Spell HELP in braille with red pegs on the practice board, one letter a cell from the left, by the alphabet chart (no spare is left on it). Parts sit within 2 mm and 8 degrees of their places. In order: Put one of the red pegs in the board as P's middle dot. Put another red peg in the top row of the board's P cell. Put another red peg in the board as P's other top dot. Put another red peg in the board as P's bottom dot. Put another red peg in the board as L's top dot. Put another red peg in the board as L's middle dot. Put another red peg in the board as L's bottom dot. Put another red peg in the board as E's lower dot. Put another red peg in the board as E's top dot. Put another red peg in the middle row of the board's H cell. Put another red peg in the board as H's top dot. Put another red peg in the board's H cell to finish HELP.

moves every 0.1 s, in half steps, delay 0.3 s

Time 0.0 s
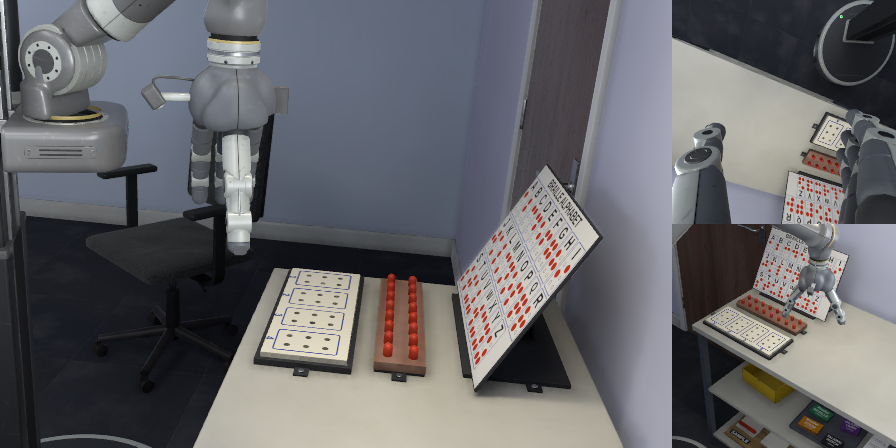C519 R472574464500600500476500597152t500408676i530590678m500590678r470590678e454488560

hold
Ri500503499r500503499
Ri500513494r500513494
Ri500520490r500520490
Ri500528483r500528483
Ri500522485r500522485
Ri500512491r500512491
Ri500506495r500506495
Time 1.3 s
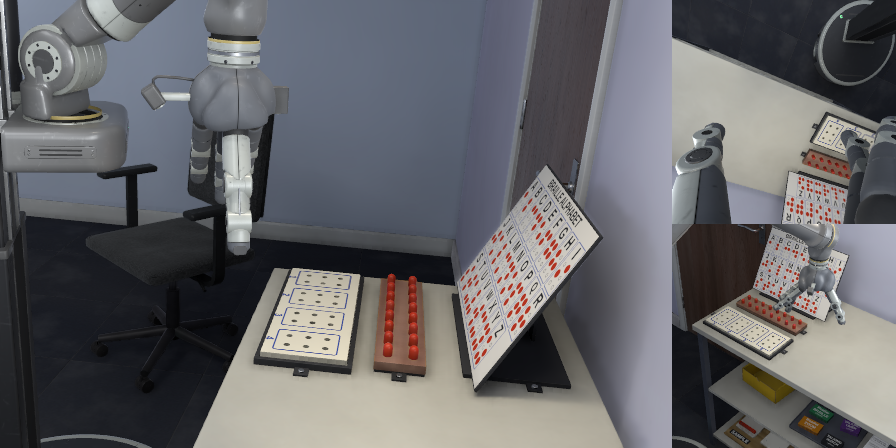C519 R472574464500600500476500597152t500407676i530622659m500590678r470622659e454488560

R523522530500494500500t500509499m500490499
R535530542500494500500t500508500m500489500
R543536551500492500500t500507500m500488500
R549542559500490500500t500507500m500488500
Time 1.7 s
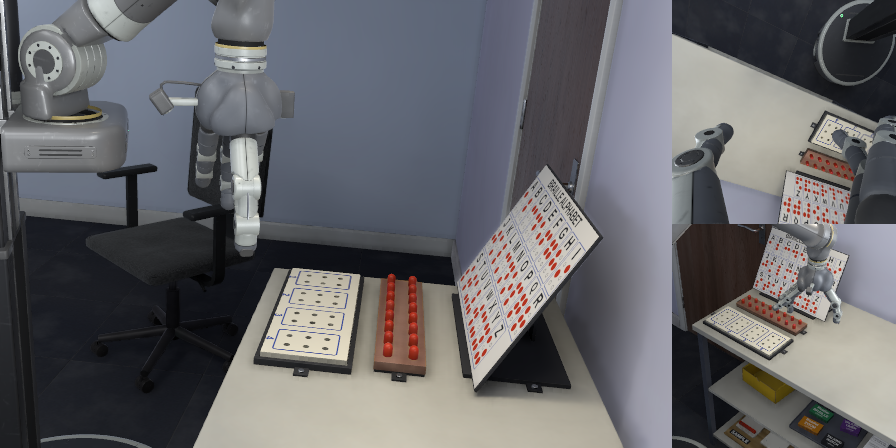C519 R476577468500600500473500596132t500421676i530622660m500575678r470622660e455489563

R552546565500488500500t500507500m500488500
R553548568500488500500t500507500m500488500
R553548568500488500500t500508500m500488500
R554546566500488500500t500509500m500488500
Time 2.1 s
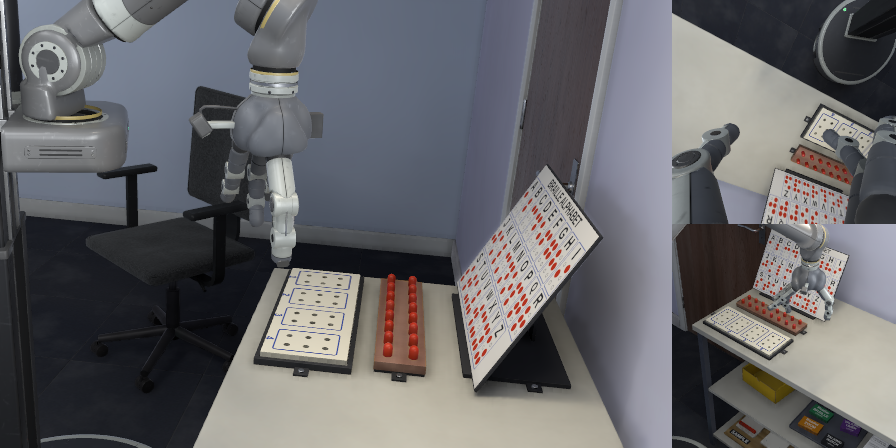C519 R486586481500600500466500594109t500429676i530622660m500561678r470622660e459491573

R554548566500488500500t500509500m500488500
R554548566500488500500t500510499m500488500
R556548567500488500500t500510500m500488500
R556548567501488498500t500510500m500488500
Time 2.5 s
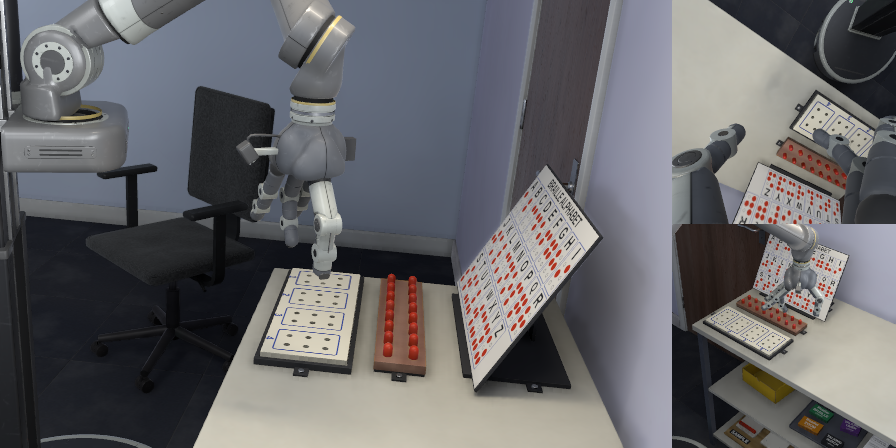C519 R498597496500600500458500591086t500437676i530622660m500547678r470622660e463495583

R554548566501488498500t500509500m500488500
R552546565500490500500t500511500m500488500
R553548568500490500500t500512500m500494500
R555548568500488500500t500512500m500495500
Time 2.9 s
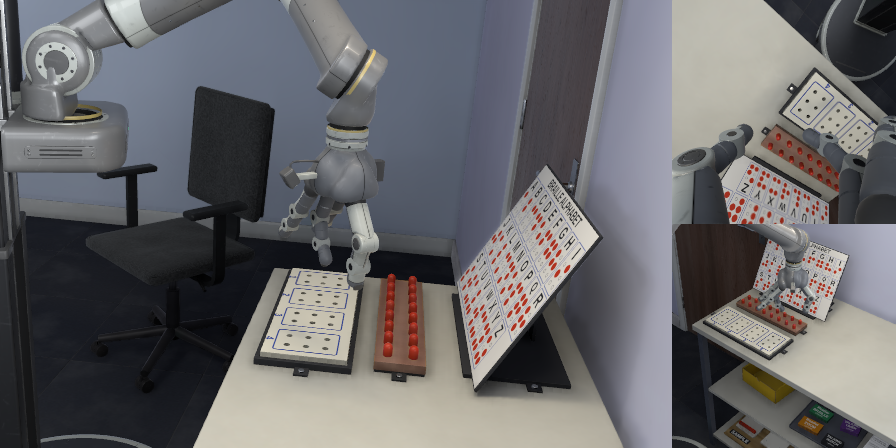C519 R511608511500600500449500586061t500448676i530622660m500532678r470622660e466501591

R554548566501488498500t500512500m500496500
R551544562501488498500t500512500
R545540557500490500500t500513500
R538534549501492498500t500502499m500498499
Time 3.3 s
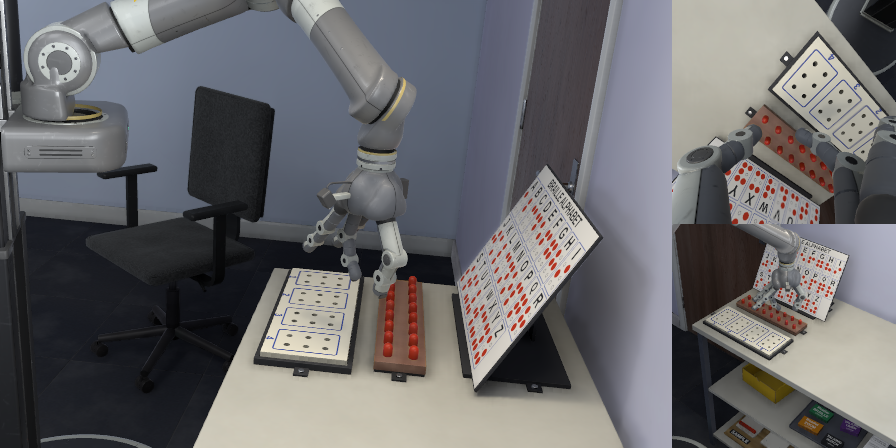C519 R523619526500600500442500582040t500461676i530622660m500524678r470622660e469508598

R527524534499494497500t500508497i500501499m500487495r500501499
R517516520498496499500t500505500i500503497m500501500r500503497
R512508513t500507499i500502498m500494498r500502498
Rt500512497i500499501m500486495r500499501
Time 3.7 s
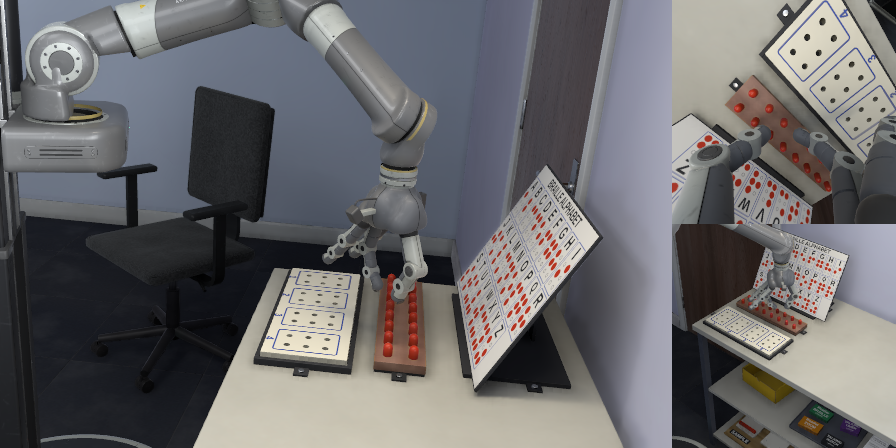C519 R531626537500600500437500578026t500470675i530622660m500520677r470622660e471515603

Rt500501501i500504497m500504502r500504497
R498500499
hold
Ri500503497r500503497
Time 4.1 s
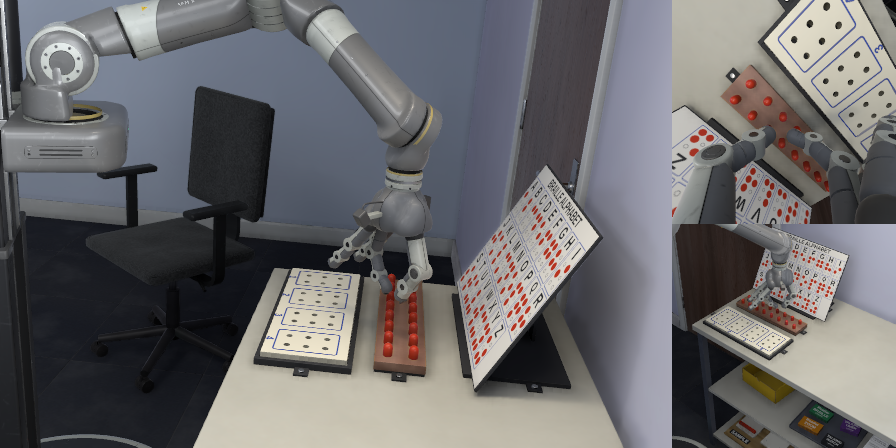C519 R533627539500600499437500577007t500480674i530620661m500510674r470620661e471516604

R500504500m500502500
R500510500
R502518501i500504497r500504497
R502526501
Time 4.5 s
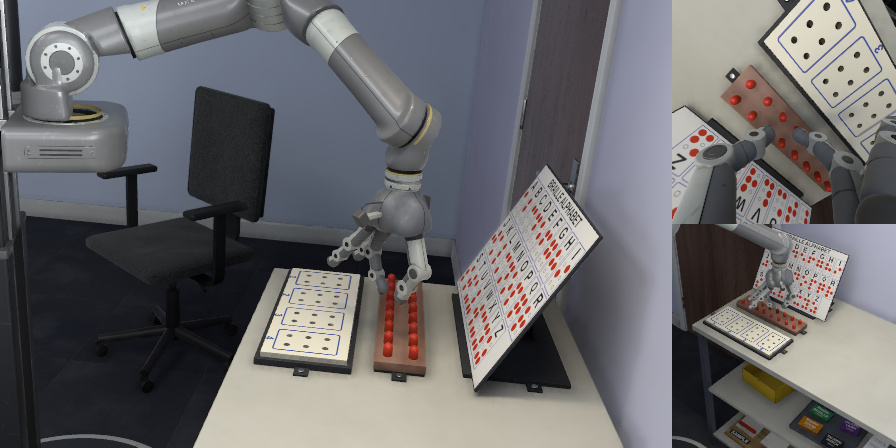C519 R533628539500600499437500577022t500476676i530623659m500522678r470623659e471516604

R501532498i500502498r500502498
R501534498501498498500
R500536500
R500534500500500500500
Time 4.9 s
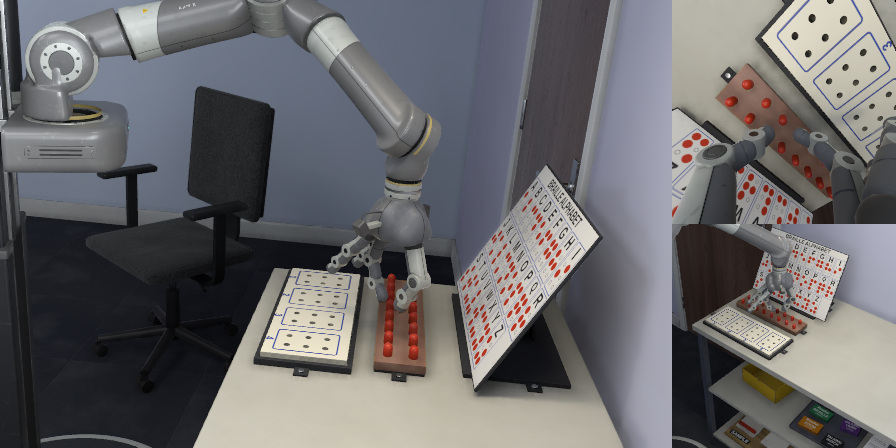C519 R533633539500600500437500577023t500476676i530625657m500522678r470625657e473519603

R500526500
R500518500
R500508500
hold
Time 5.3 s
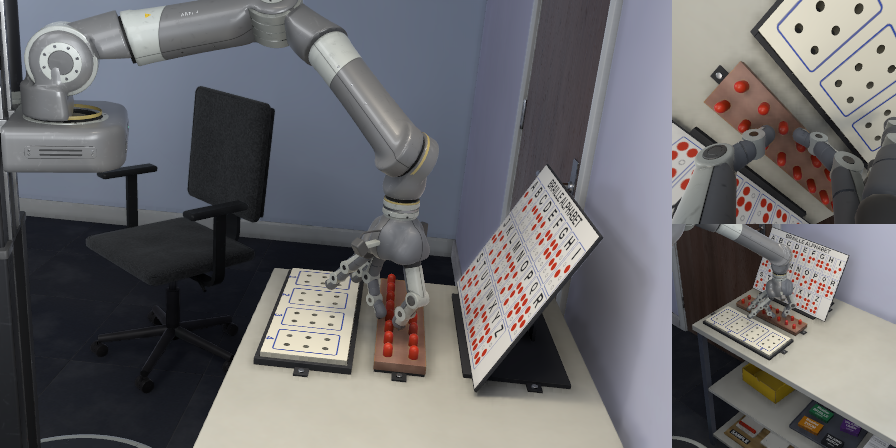C519 R533641539500600500436500577023t500476676i530625657m500522678r470625657e474524602

R500500500
hold
Rt500501500m500499500
Rt500505500m500495500
R498502499
R498504499t500505500m500495500
Rt500505500m500495500
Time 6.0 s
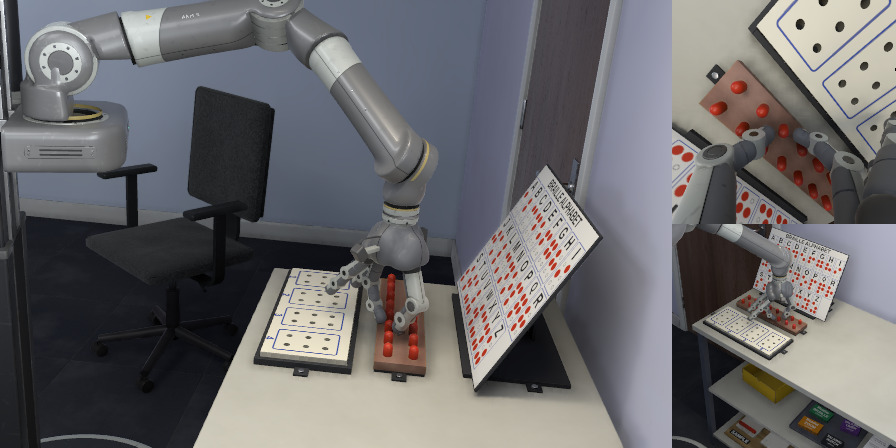C519 R533642539500600500436500577023t500476676i530625657m500522678r470625657e474524602

Rt500505500m500495500
R500502500t500502499m500497499
R500496500t500506497i500495504m500490496r500495504
R500486500t500510495i500493506m500484492r500493506
R500474500t500511495i500493506m500483492r500493506
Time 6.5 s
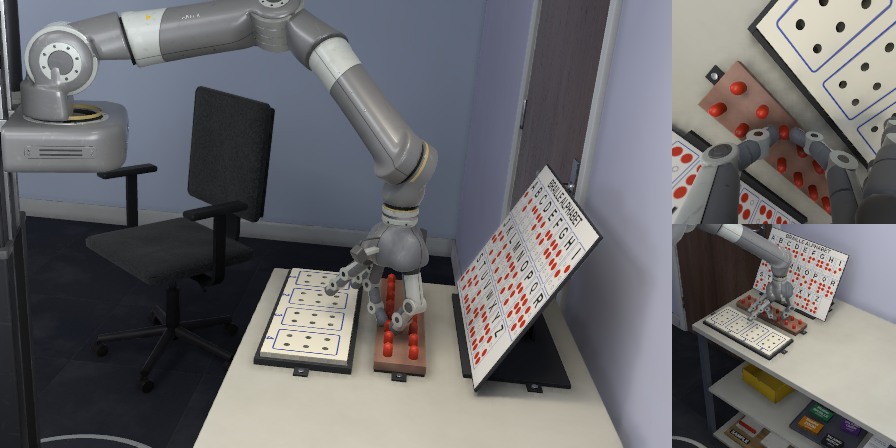C519 R533642538500600500436500577012t500482676i530625657m500517679r470625657e475525602

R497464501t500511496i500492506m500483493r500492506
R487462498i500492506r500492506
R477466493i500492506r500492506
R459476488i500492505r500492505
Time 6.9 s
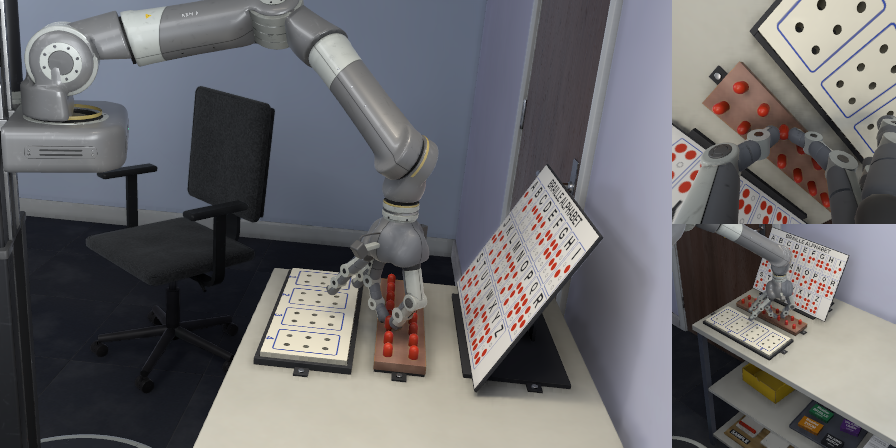C519 R533638538500600500436500577009t500483675i530618663m500515677r470618663e473521602

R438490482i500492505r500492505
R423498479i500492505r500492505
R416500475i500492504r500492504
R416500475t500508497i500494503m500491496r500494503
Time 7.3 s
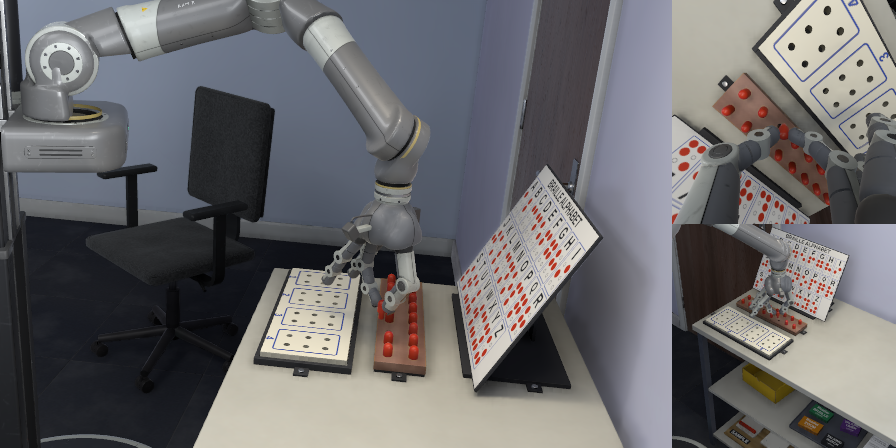C519 R526632536500600500436501577009t500483676i530608670m500515678r470608670e471514604

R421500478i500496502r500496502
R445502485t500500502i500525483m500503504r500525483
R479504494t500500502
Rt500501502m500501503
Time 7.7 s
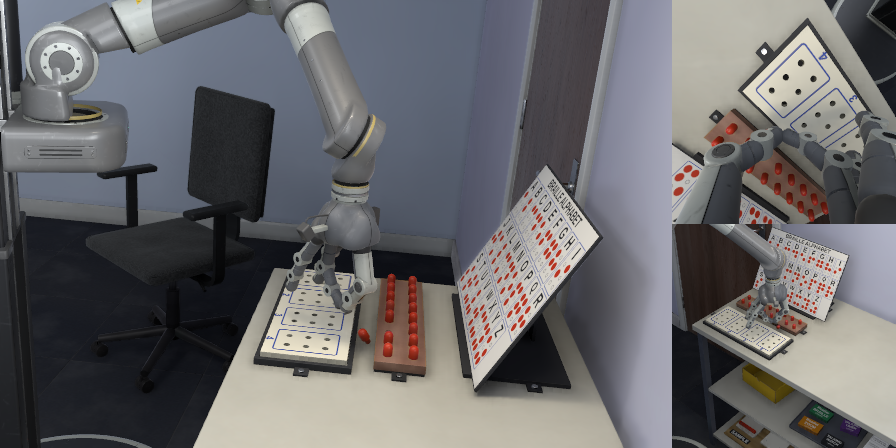C519 R507632531501600500436501577000t500488674i530599674m500507674r470599674e468506602

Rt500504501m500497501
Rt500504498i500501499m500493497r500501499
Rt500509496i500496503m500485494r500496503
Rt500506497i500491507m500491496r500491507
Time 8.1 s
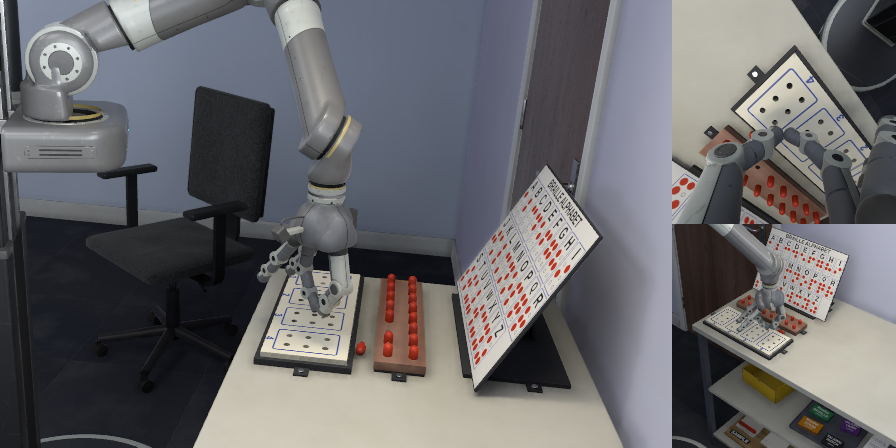C519 R503633530500600500436500577000t500488676i530623658m500510678r470623658e467505601

R500500500500496500500t500503499i500493506m500496498r500493506
R500500500500482500500t500494500i500499501m500506500r500499501
R500500500500464500500t500481500i500505496m500519500r500505496
R500500500500444500500t500478500i500506495m500525500r500506495
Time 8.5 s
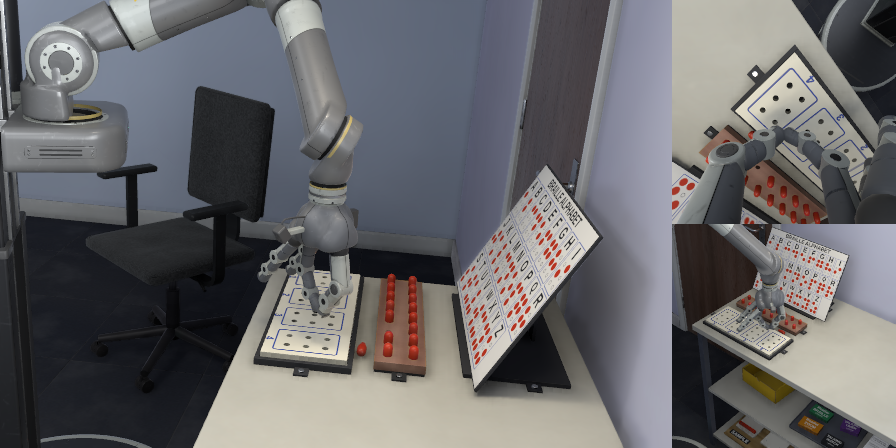C519 R503633530500600500436500577000t500489676i530618662m500508678r470618662e467505601

R498498499500426500500t500480500i500508493r500508493
R498498499500412500500i500505496m500511500r500505496
R500498500500406500500i500503497r500503497
R500500500500404500500i500501499
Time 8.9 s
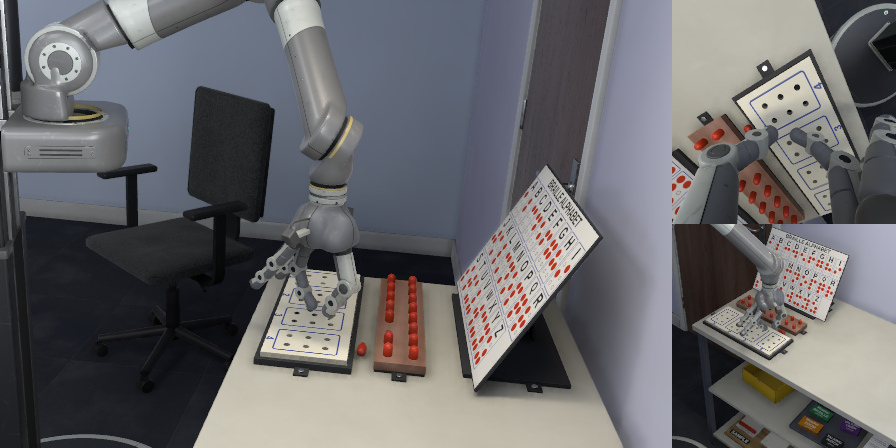C519 R503633530500600500414500550031t500473676i530621661m500527678r470621661e466501597

R500500500500404500500
R500500500500408500500
R502498501500416500500
R500500500500430500500
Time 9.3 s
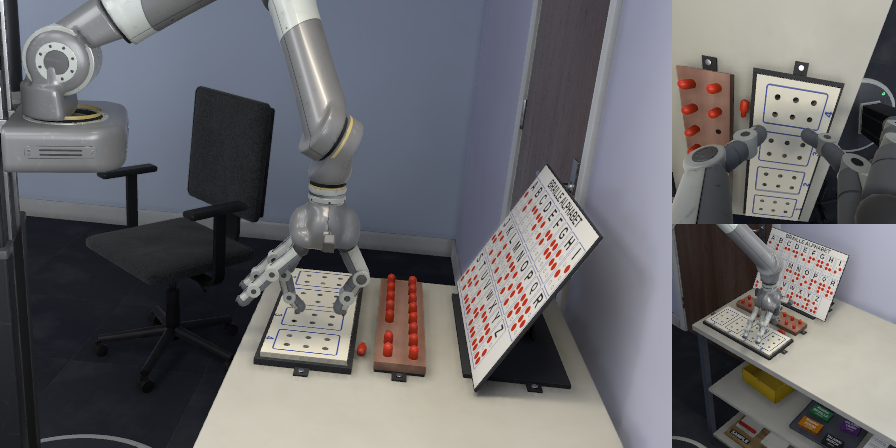C519 R502633529500600500401500488046t500465676i530624657m500533678r470624657e463496590

R502500501500444500500
R507502499502454501500
R519504498500462500500
R531508496500466500500
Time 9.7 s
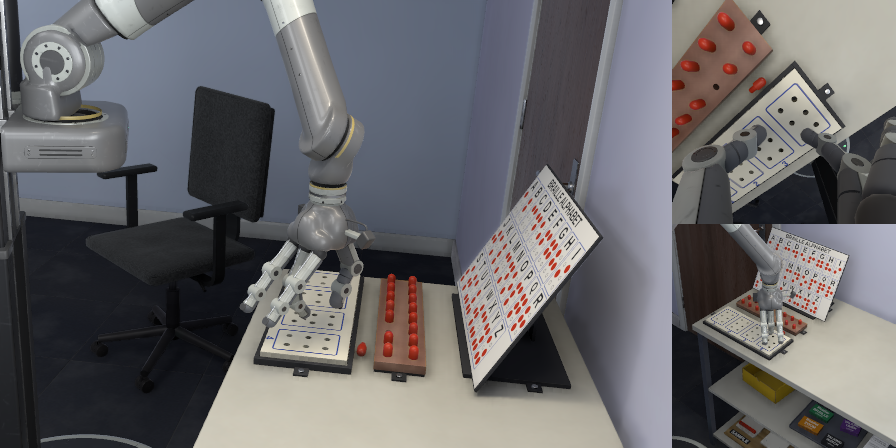C519 R503633529500600500432500427046t500464676i530625657m500533678r470625657e460491581

R541510494500466500500
R547512491500466500500
R551512492500468500500
R546512494500474500500
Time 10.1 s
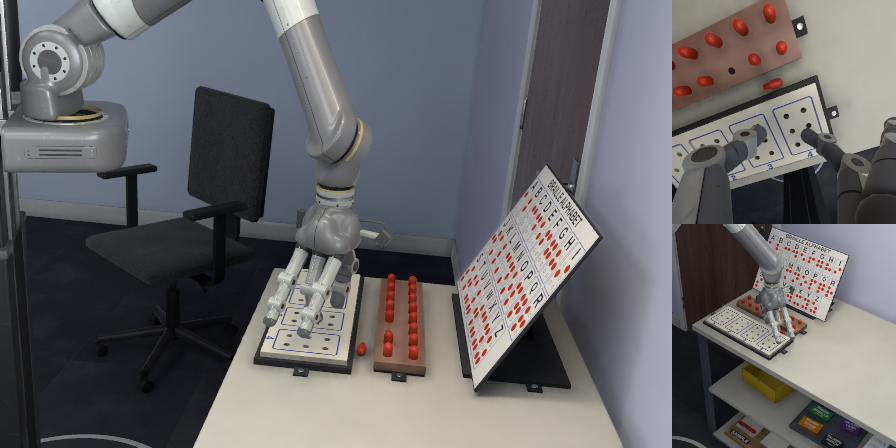C519 R508634529500600500457500410046t500464676i530625657m500534678r470625657e461493577

R539510495501480498500
R525506495501486498500
R514502498500490500500
hold
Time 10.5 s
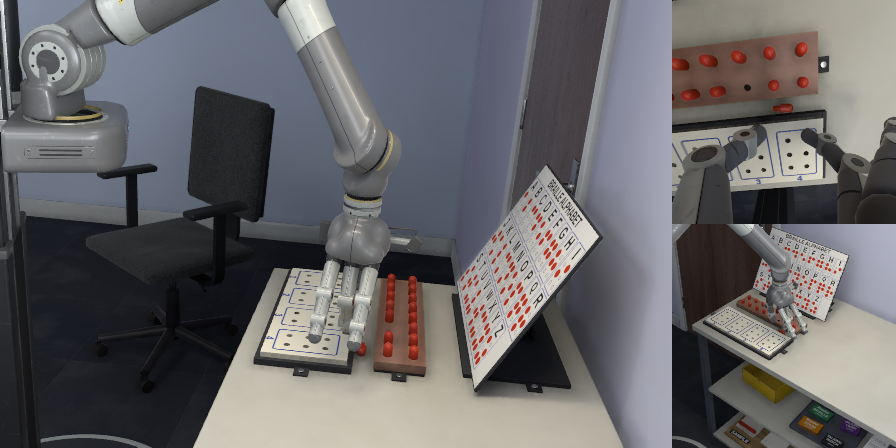C519 R518637527499600500479500402046t500464676i530625657m500533678r470625657e465500574

R502500501
hold
hold
R500504500
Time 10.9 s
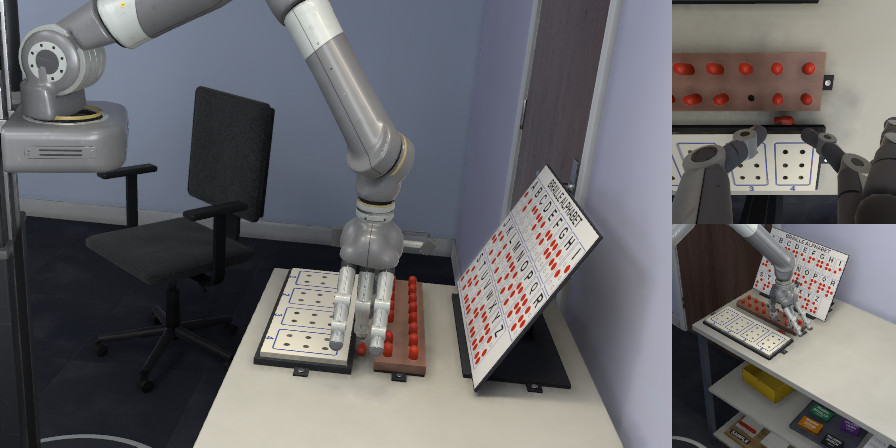C519 R521637527499600500485500401046t500464676i530625657m500533678r470625657e466501573

R500508500
R498514499
R498520499
R500524500
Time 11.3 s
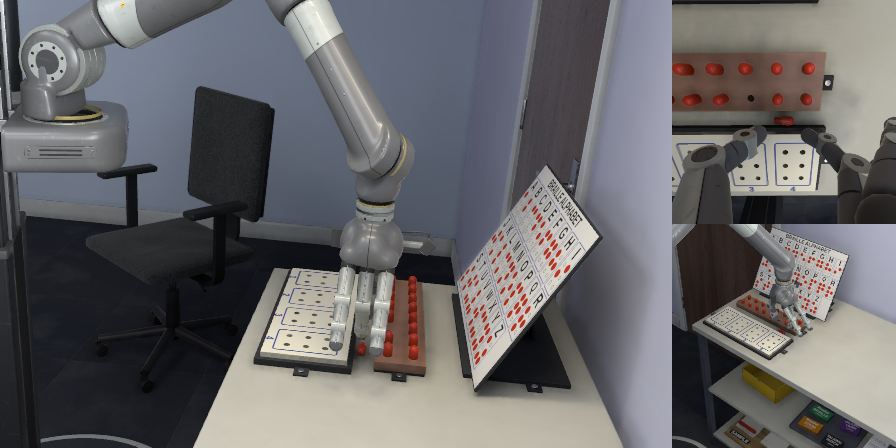C519 R521638527500600500485500401046t500464676i530625657m500533678r470625657e466502573

R500526500
R501524498
R499520497
R498516499
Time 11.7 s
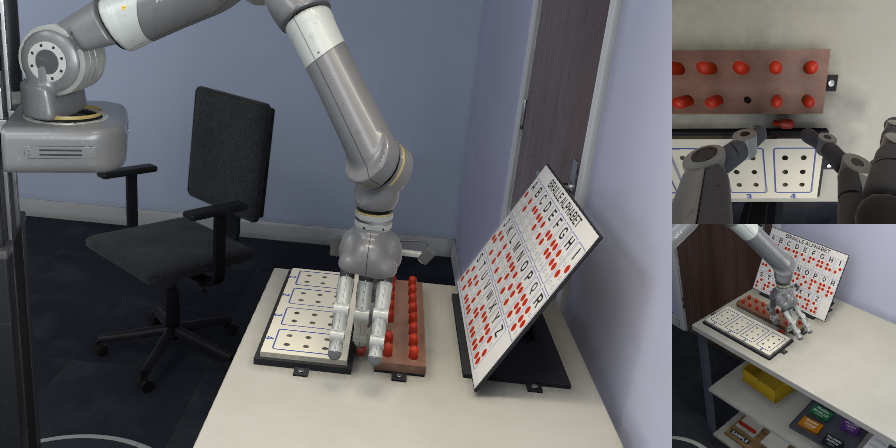C519 R521643527499600500485500401046t500464676i530625657m500533678r470625657e467505572

R500510500
hold
hold
hold
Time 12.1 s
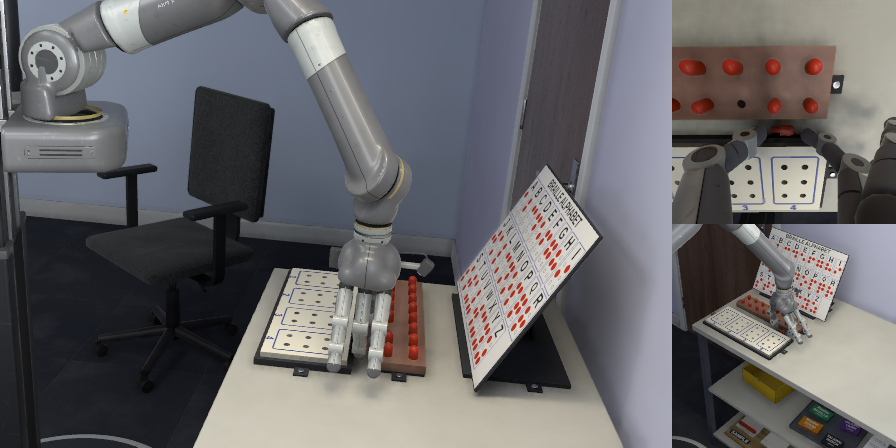C519 R521647526500600500485500401046t500464676i530625657m500533678r470625657e469507571

R499504502t500505500m500495500
R499506502
Rt500505500m500495500
R500502500t500505500m500495500
R500502500t500501500m500497500r500499501
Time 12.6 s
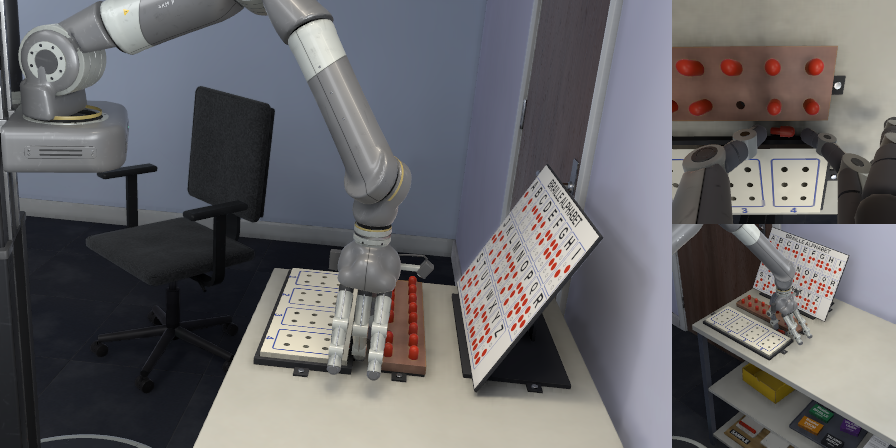C519 R521648526500600500485500401042t500466676i530625657m500532678r470625657e469508571

Rt500504499i500496503m500493498r500495504
Rt500504499i500493506m500493498r500493506
Rt500503499i500493506m500496499r500493506
Ri500492506r500492506
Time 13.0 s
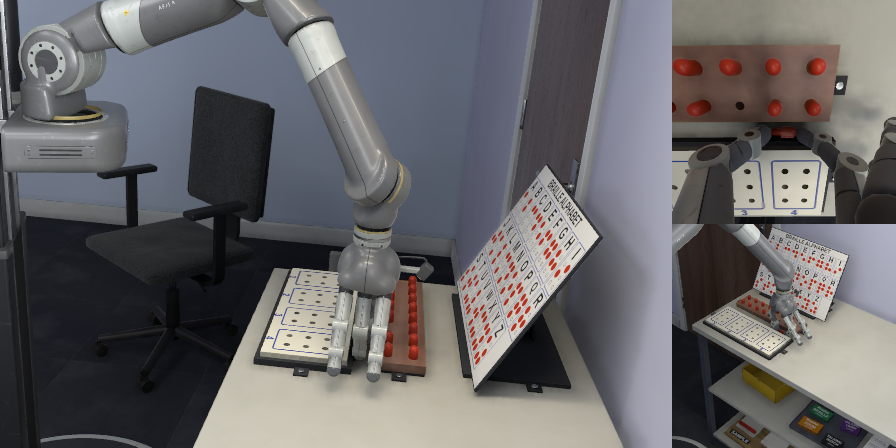C519 R521648526500600500485500401033t500470676i530625657m500527678r470624657e469508571

R500498500i500494505r500493505
R500498496i500495503
R500498491i500497502r500496503
R500498487
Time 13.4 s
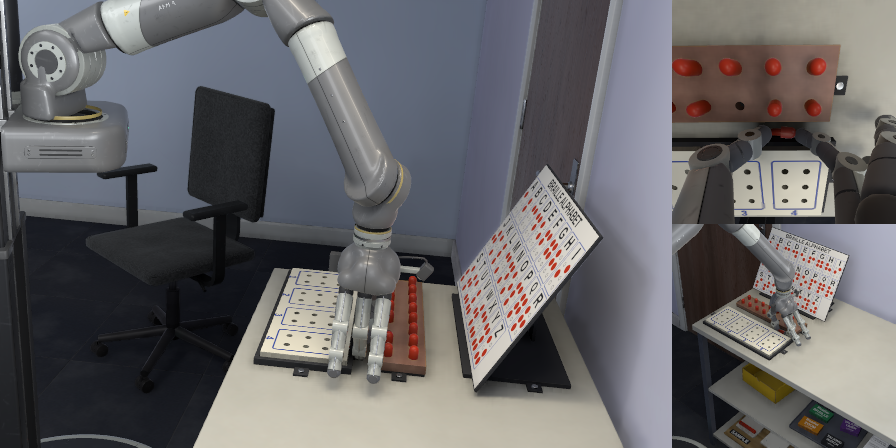C519 R521648527500600500485500401031t500471675i530616664m500525678r470615664e469508571

R500498487i500498501
R500498491
hold
R500500500
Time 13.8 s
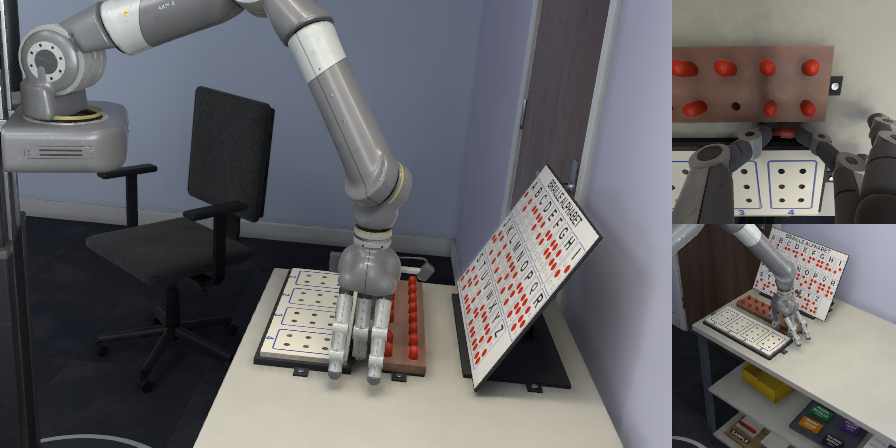C519 R521648524500600500485500401031t500471675i530612667m500525678r470611668e469509570

hold
hold
R499500493
R499500484
R498500472
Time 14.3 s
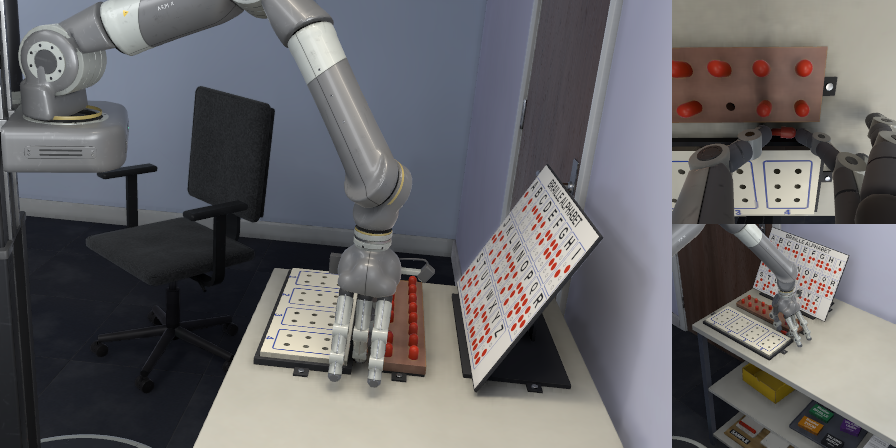C519 R521648523500600500485500401031t500471675i530610668m500525678r470610668e469509569

R498500461
R496498451
R495498448
R496500446
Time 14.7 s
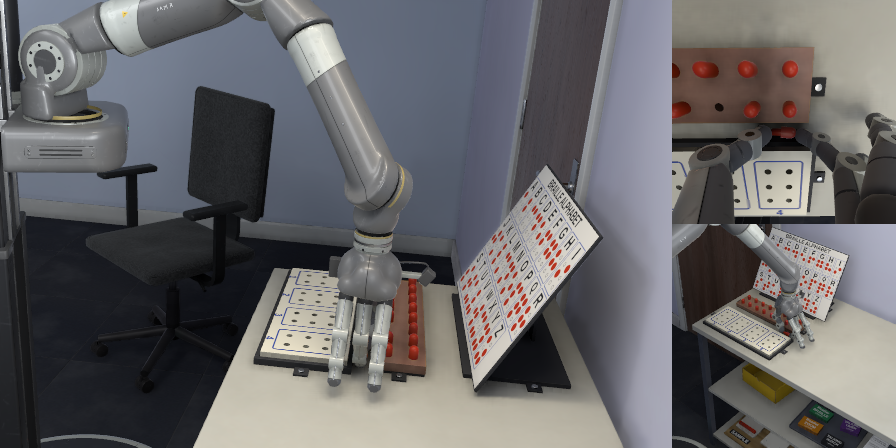C519 R521648518500600500485500401031t500471675i530610668m500525678r470610668e469510566

R496500446
R498500452
R497500458
R498502470
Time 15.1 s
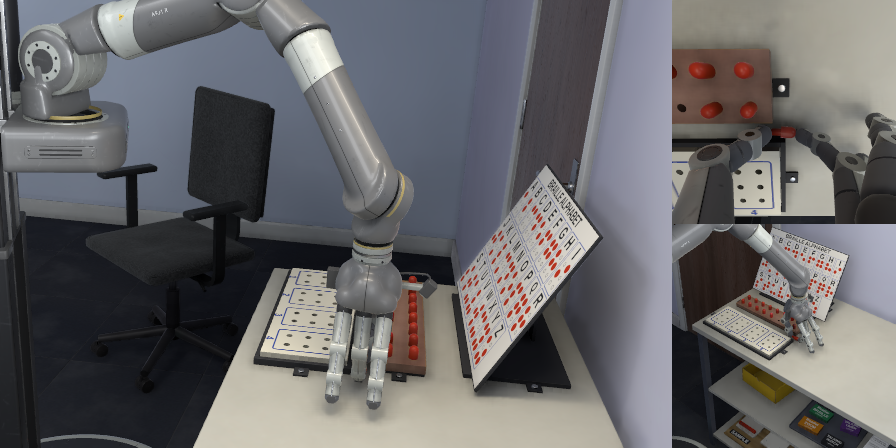C519 R520648506500600500485500401031t500471675i530610668m500525678r470610668e468513558

R499502479499500497500
R498502490
R499502497500500500500t500502500
Rt500501500m500499500
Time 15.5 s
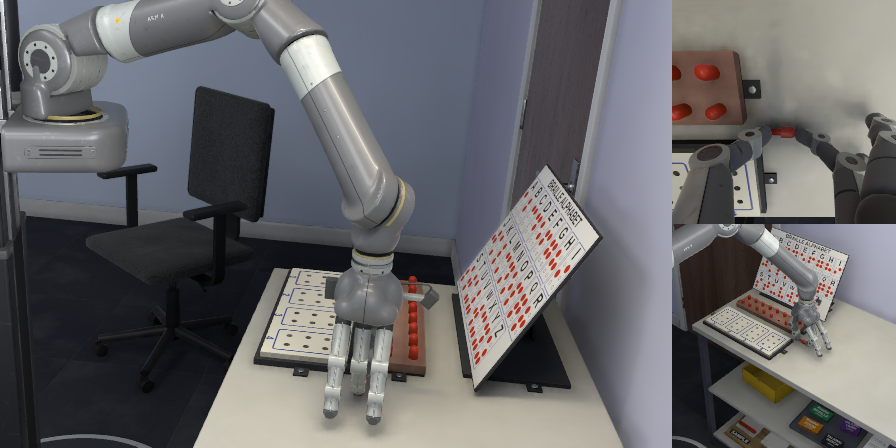C519 R520648498500600500485500401031t500471675i530610668m500525678r470610668e467516554

Rt500499500m500501500
Rt500498500m500502500
Rt500496500m500504500
hold
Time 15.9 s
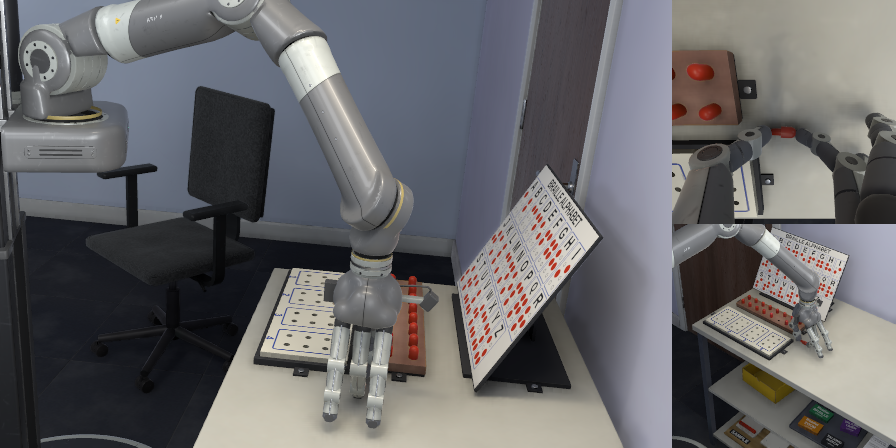C519 R520648498500600500485500401032t500471676i530610668m500526678r470610668e467516553

Rt500497500m500503500
Rt500497500
R500500500m500502500
Rt500498500m500502500
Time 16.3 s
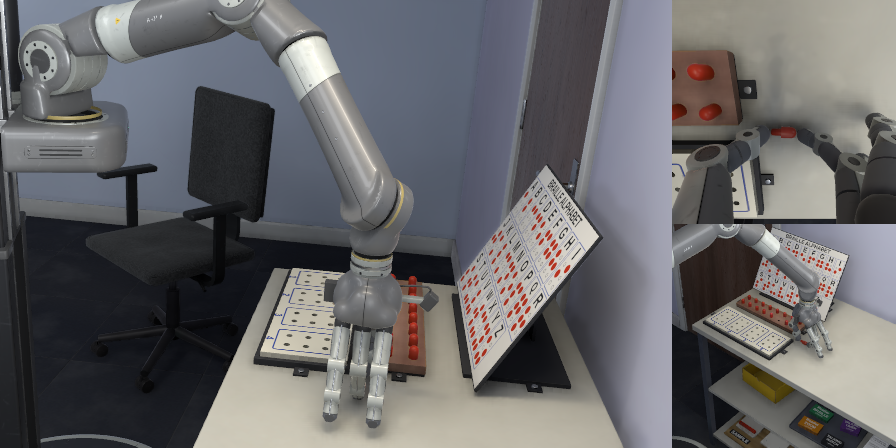C519 R520648498500600500485500401039t500467675i530610668m500529678r470610668e467516553

R500498500
R500492500t500501500
R500484500i500505496r500505496
R500472500t500501500i500510493r500510493
R500462500i500511492r500511492
R500460500i500508494r500509493
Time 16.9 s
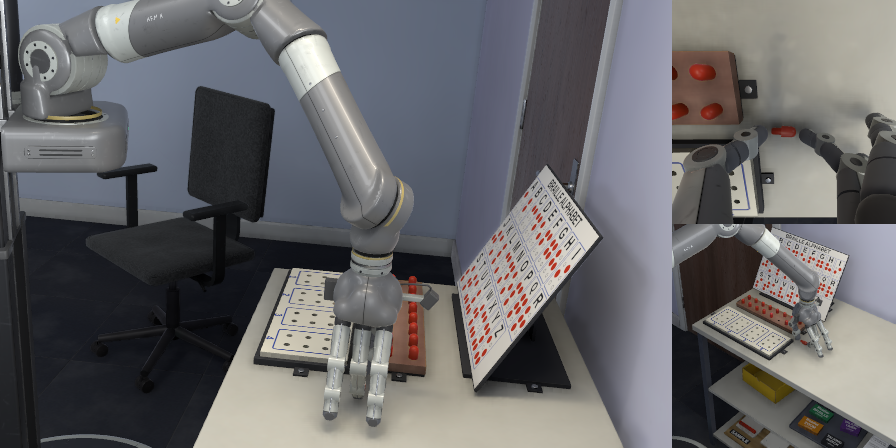C519 R520647498500600500485500401042t500466675i530611667m500531678r470611668e467515554

R498466499i500505496
R500480500i500504497r500503497
hold
hold
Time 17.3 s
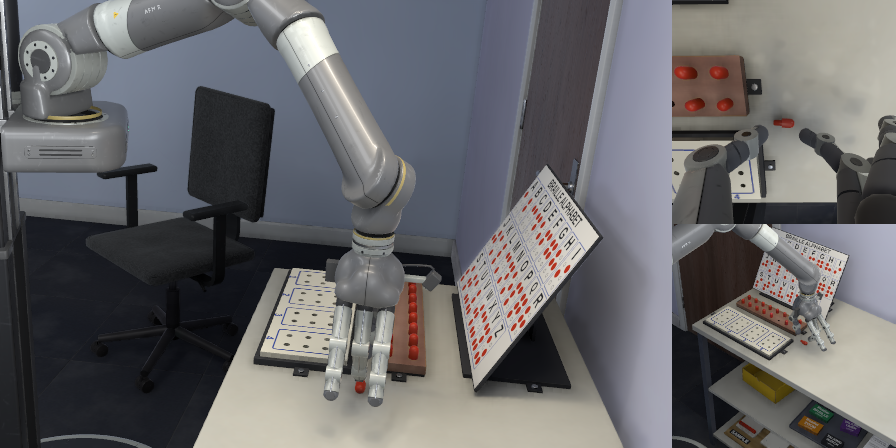C519 R520638498500600500485500401041t500467675i530622659m500531678r470623659e465510555

R500500500r500504497
R500500500500498500500t500503500m500497500r500503497
R500500500500486500500t500504500m500496500
R500500500500468500500t500504500
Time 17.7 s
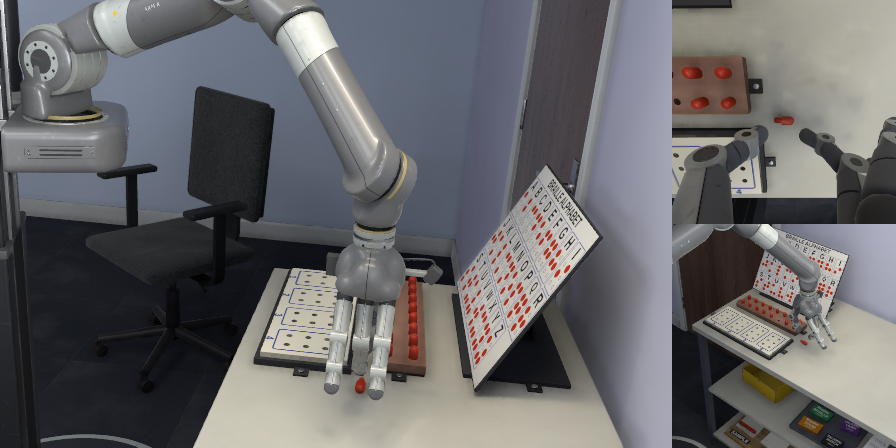C519 R520638498500600500485500401041t500467675i530625657m500531678r470622659e465509555

R498500499500448500500t500504500m500496500
R500500500500430500500t500501500m500499500
R500500500500416500500t500503500i500497502m500494499r500496504
R500500500500412500500t500500501i500500499m500499500r500501500
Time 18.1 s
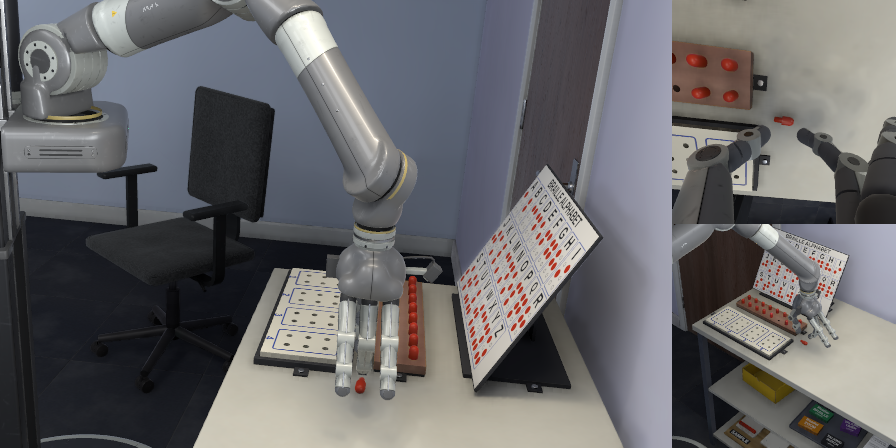C519 R520638498500600500503500400034t500470675i530625657m500528678r470624657e465509554

R497498501500420500500t500503499i500499501m500495499r500497503
R500498500503432499500t500501500i500502498m500499500r500501499
R501500498511452492500t500504499i500497503m500495499r500499501
R498502495522470489500t500501500i500499500m500500501r500502498
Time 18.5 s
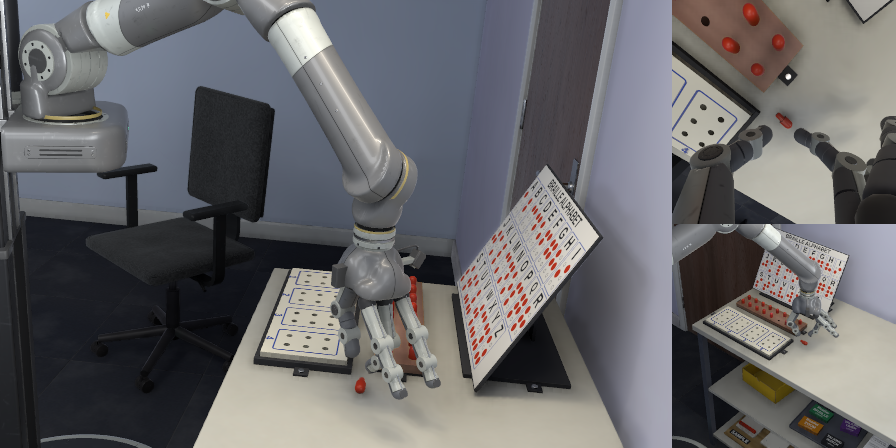C519 R520638498500600500568500426028t500472676i530623658m500524677r470623658e460507547

R496500491526480489500t500500501i500503497m500502501
R497502492527480487500i500505496
R499506493527480487500i500503497r500503497
R498508490529480488500i500505496
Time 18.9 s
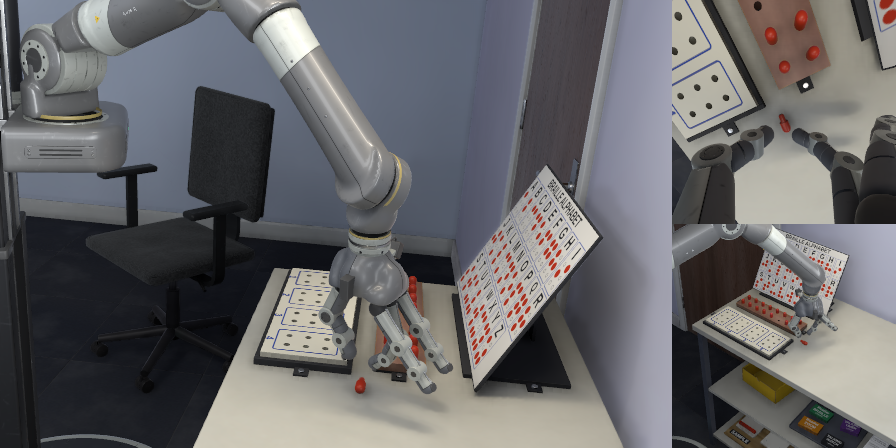C519 R520638497505599513586502449025t500474675i530619662m500522678r470622659e455508536

R498510490529480488500m500501500r500504496
R500512491527480487500
R499516493527480487500
R498520495524482488500
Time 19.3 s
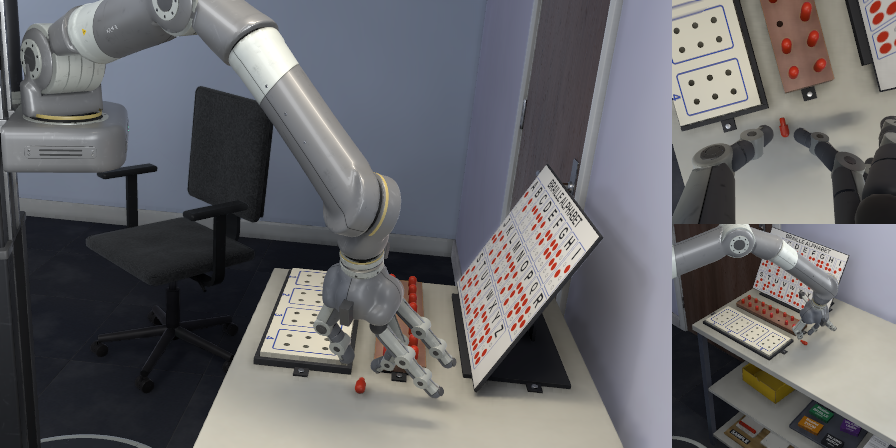C519 R520639496510594532593503463027t500473676i530623658m500524678r470622660e450515526

R500522496522484489500
R501520498518486491500
R500520500514490494500
R500518500509494496500
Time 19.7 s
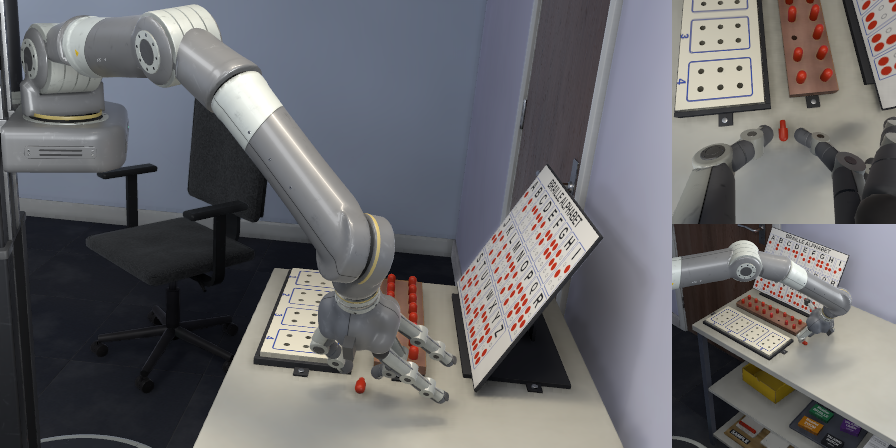C519 R520643495512584553598499479028t500473676i530625657m500524678r470622660e446536515

R500516500505498498500
R500512500503498499500
hold
hold
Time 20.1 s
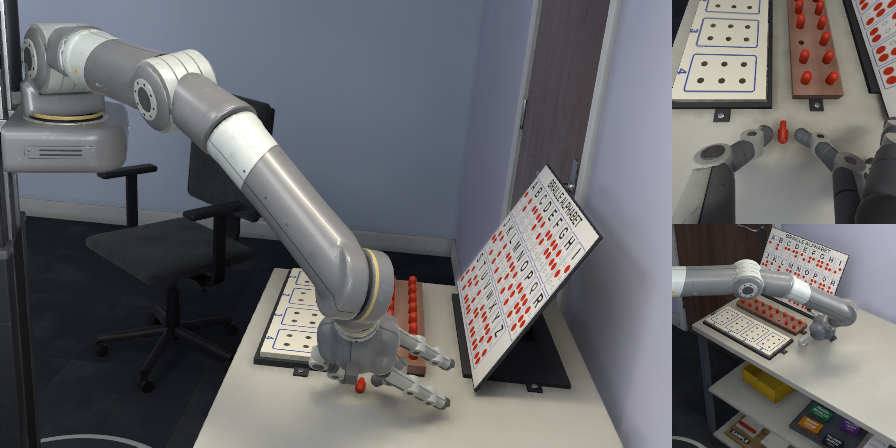C519 R520647495512579560599497484028t500473676i530625657m500524678r470622660e446549514

hold
R500502500
R500504500t500505500m500496500r500503497
R499504502t500506500
Rm500496500
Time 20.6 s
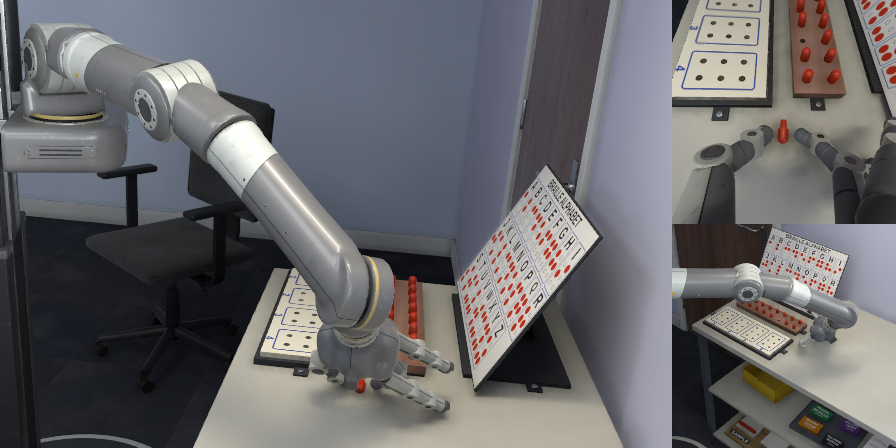C519 R520648495512579561599497485028t500473676i530625657m500524678r470622660e446551514

R500502500t500506499m500495500
Rt500506499
Rt500506500m500495500
Rt500505500m500495500
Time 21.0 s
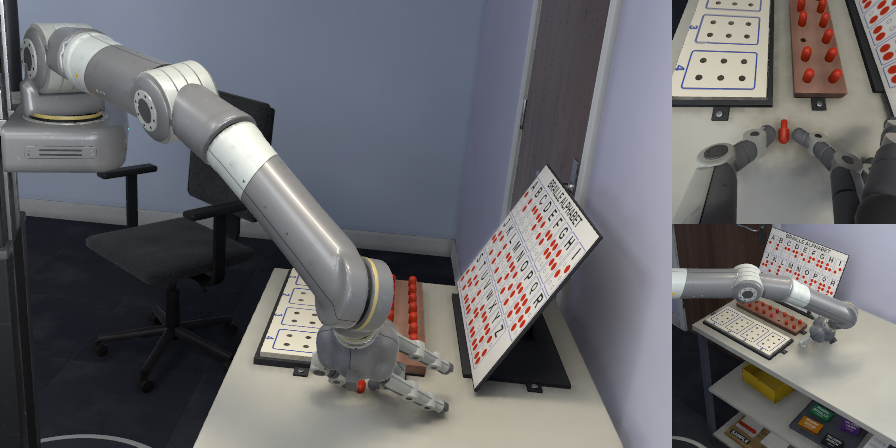C519 R519648495511579561599497485019t500478676i530625657m500520678r470621660e446551514

Rt500505500m500495500
Rt500501500m500499500
Rt500503499i500498502m500495498r500502498
Rt500506497i500494505m500491496r500499501
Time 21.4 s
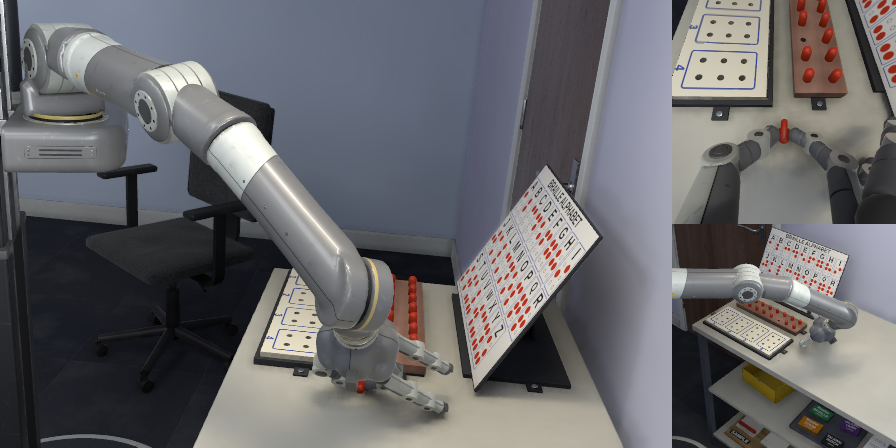C519 R519648495511579561599497485010t500483676i530625657m500516678r470621660e446551514

Ri500493506m500490496r500494505
Rt500507497i500493506m500490496r500492506
Ri500492506r500492506
R500502500i500492506r500493505
